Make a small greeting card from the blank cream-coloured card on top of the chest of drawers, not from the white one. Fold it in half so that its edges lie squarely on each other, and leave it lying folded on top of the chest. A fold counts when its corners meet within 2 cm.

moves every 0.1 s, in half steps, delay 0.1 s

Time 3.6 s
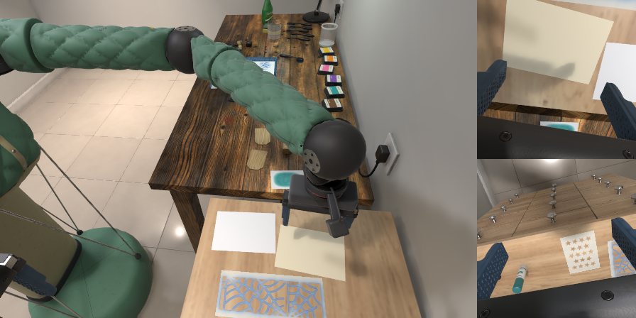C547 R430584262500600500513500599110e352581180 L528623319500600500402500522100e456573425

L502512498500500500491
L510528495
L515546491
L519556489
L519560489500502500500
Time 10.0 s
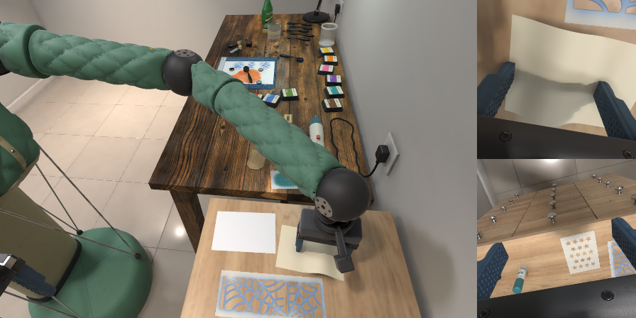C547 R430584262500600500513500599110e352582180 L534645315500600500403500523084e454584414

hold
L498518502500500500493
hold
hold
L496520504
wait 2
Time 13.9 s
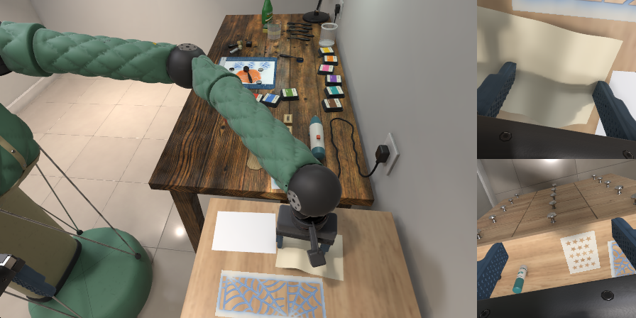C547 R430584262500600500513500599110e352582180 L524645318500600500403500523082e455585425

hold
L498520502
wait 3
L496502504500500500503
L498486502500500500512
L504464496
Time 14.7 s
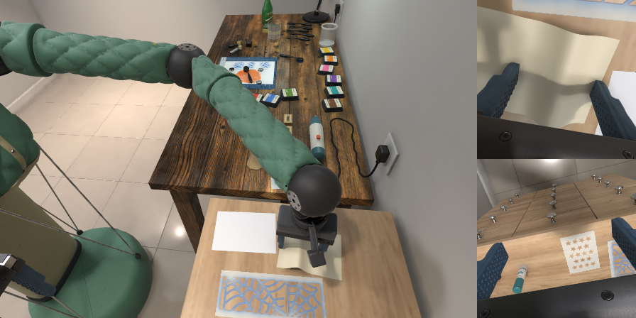C547 R430584262500600500513500599110e352582180 L524645318500600500403500523076e455585424

L509446488500500498524
L515444479
L521452473e499474434
L517470481
hold
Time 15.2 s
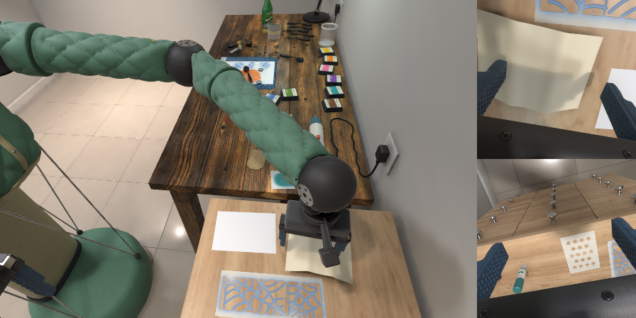C547 R430584262500600500513500599110e352582180 L528635313501600500403501523100e455579419

L502498504
hold
L498496504500500500503
L504504506
L514512509
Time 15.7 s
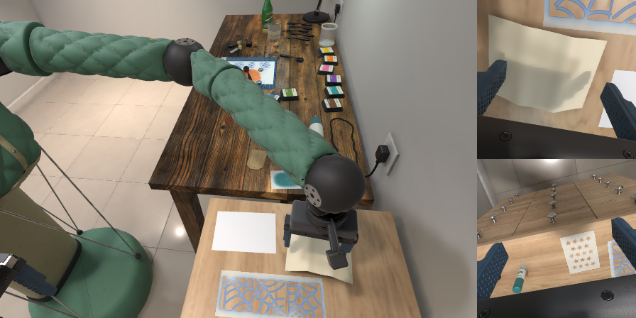C547 R430584262500600500513500599110e352582180 L529634313500600500403500523100e455578417

L519526511498498500500
L519534511
L513532511
L504524506500498500500
L500526504
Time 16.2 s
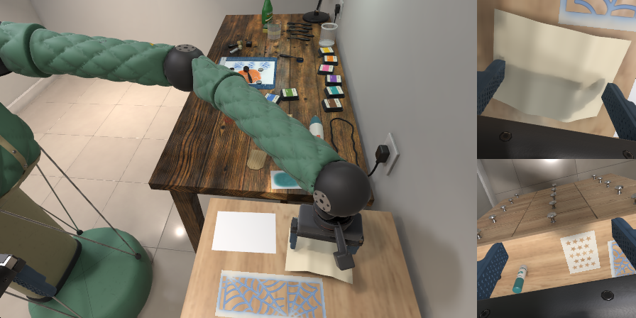C547 R430584262500600500513500599110e352582180 L533641315500600500403500522103e455581416

L498530502
L498522502
L496510502500500500497
L498510502500500500490
L498510502500500500490
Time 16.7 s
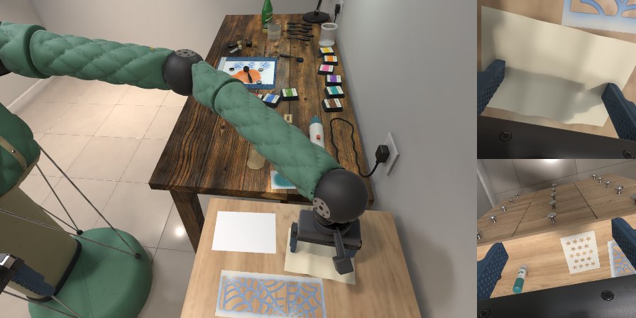C547 R430584262500600500513500599110e352582180 L534645315500600500402500522103e454584415

L498510502498500500490
hold
L498510504500500500500
L498510504500500500497
L498504504500500500490
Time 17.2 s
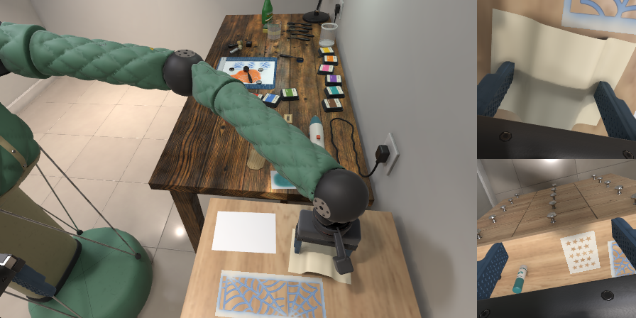C547 R430584262500600500513500599110e352582180 L534645315500600500402500522086e454584414

L498492504e499494480
L498482504500500500490
L498474504498500500490
L496474502498500500490
L496476502500500500490
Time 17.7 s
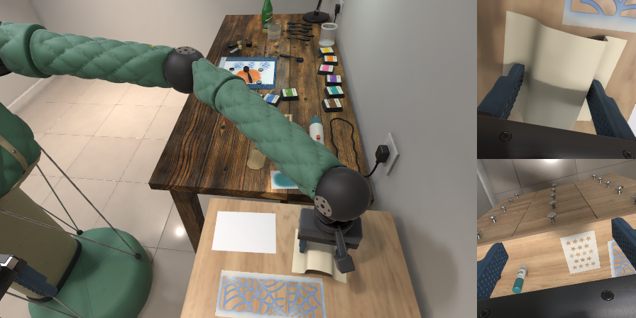C547 R430584262500600500513500599110e352582180 L534643315500600500402500522066e455582415

L496484502500500500490
hold
L498496502500500500497
hold
hold
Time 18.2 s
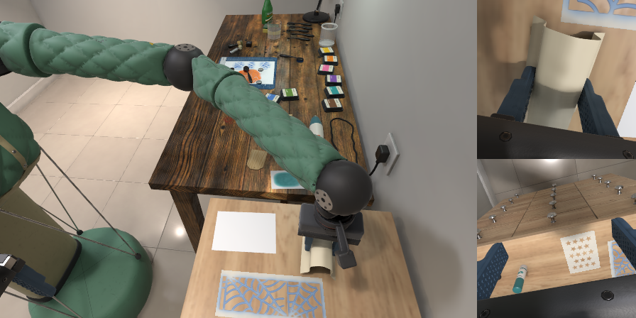C547 R430584262500600500513500599110e352582180 L534640315500600500402500522044e455581416

L498494504500500500484
L498492504500500500490
L498490502500500500490
L498492502500500500490
L498492502500500500490
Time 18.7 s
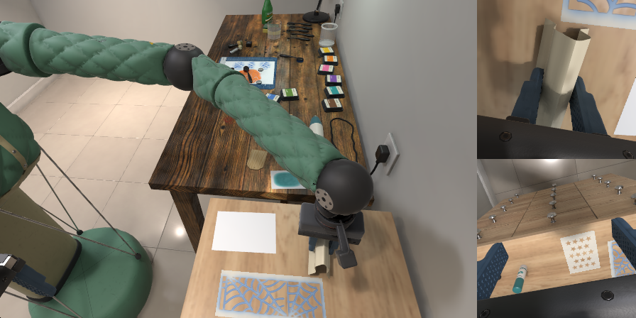C547 R430584262500600500513500599110e352582180 L534639315500600500402500522028e455580415

L500492502498500496500
L508492500495500484500
L520492499494500470500
L528492495492500462491
L532492494490500459491
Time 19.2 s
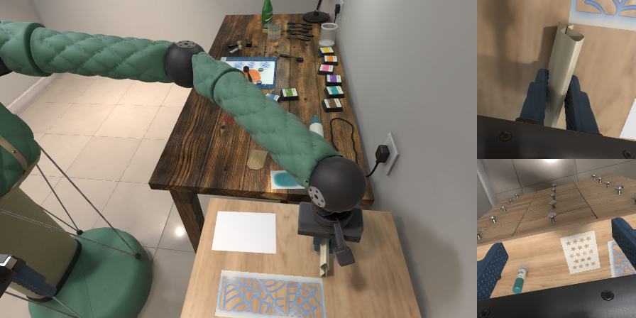C547 R430584262500600500513500599110e352582180 L536638314511599497403511522018e455580419

L532496494490500459495e499502516
L532498496490500459500
L530496496490500461500
L526496495490500459500
L522496497492500460500
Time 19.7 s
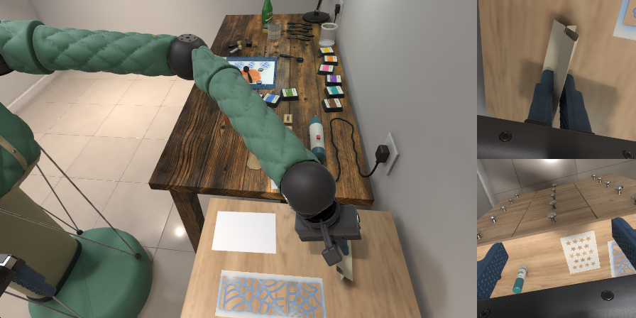C547 R430584262500600500513500599110e352582180 L545637312545589490413546519009e455579428

L518498497490500459500
L510498499490500459500
L504500500490500461500e489560513
L494504502493500472500e488570505
L488516505497500484500e488564499
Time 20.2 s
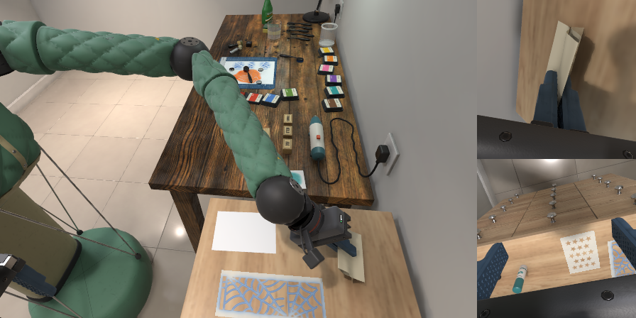C547 R430584262500600500513500599110e352582180 L549637311573567483435574514002e454586435

L482516507502500506500e490544491
L476518507507500526500
L474516507508500536500
L474512507508500538500
L478508507508500540500
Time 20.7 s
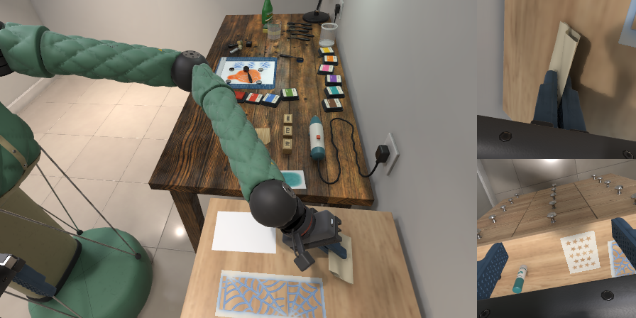C547 R430584262500600500513500599110e352582180 L545642312567573485429568516002e453594435

L480504505508500540500
L486500503506500530500
L492496504503500516512e502494468
L496484504500500498500e503492486
L500472504497500486540
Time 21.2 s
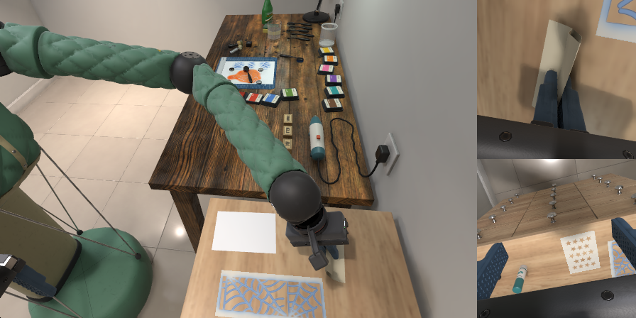C547 R430584262500600500513500599110e352582180 L541644313544589490413545519002e453592430

L506474502497500484540
L512476499497500488540
L510480499500500496540
L504482500502500506540
L496488502503500514527
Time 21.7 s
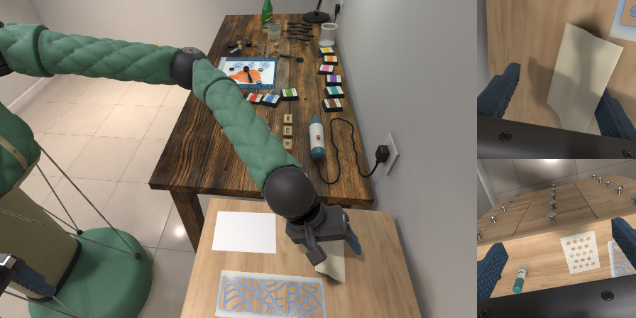C547 R430584262500600500513500599110e352582180 L543638313552584488418554518084e454590431

L492496504505500522500
L490500505507500528500
L486504505506500534500e501494442
L478510507508500538500
L472508507508500536500
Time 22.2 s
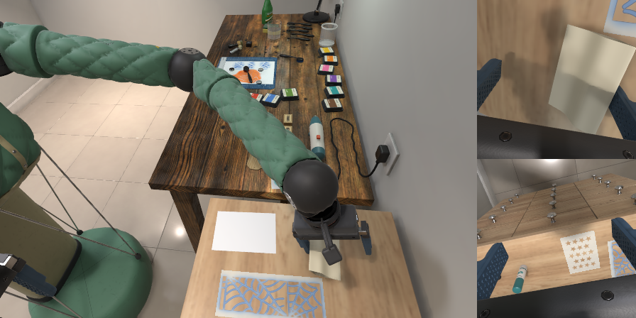C547 R430584262500600500513500599110e352582180 L542638313533594492408534520110e454587425

L472502507508500536500
L478492507506500532500
L486490505503500520500
hold
hold
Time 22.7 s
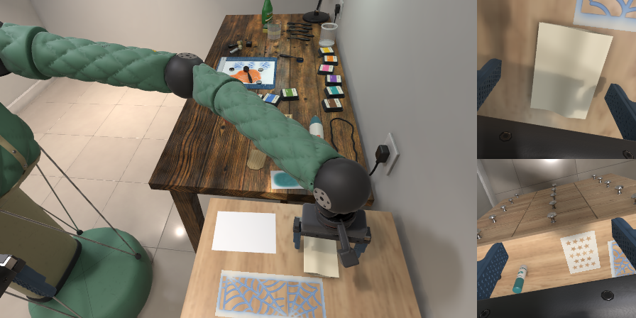C547 R430584262500600500513500599110e352582180 L536639314505600498403505522110e454586416

hold
L494466498502500504500
L490434491503500510500e499466450
L489406483e501448448
L489402477e501446448
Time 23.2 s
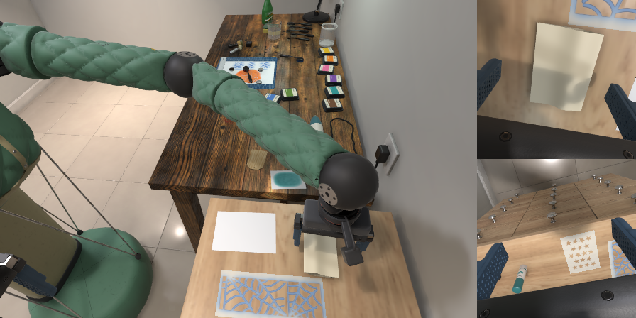C547 R430584262500600500513500599110e352582180 L535633313501600499402501522110e454583413

L488406467
L488424465
L491454478
hold
hold
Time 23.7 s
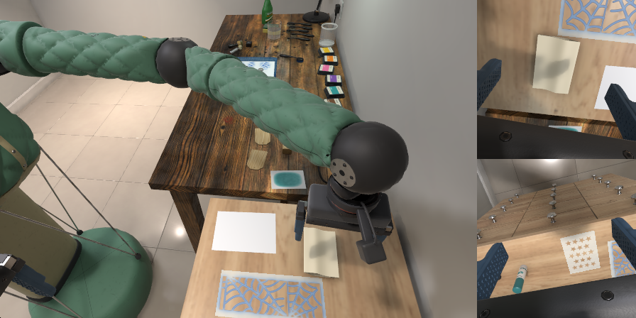C547 R430584262500600500513500599110e352581180 L533613306500600499402500522110e454572406

hold
L498496504
hold
hold
hold
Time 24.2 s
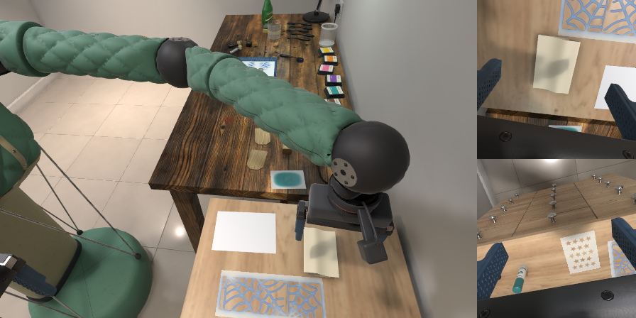C547 R430584262500600500513500599110e352581180 L533613306500600499402500522110e455572406

L498496502
hold
hold
hold
hold
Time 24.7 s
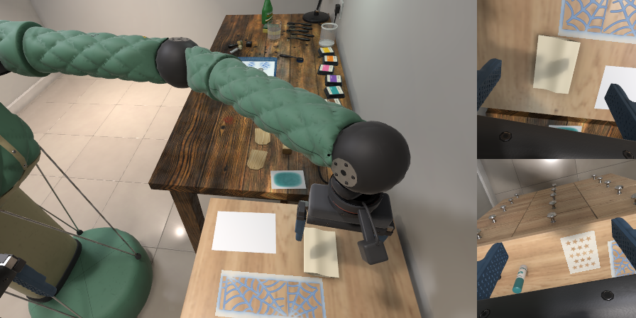C547 R430584262500600500513500599110e352582180 L533613306500600499402500522110e455572406

hold
hold
hold
hold
hold
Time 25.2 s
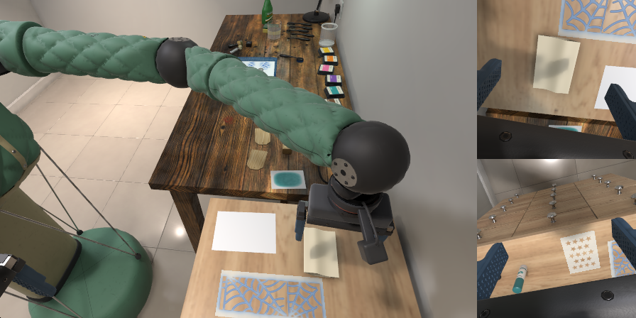C547 R430584262500600500513500599110e352581180 L533613306500600500402500522110e455572406

done
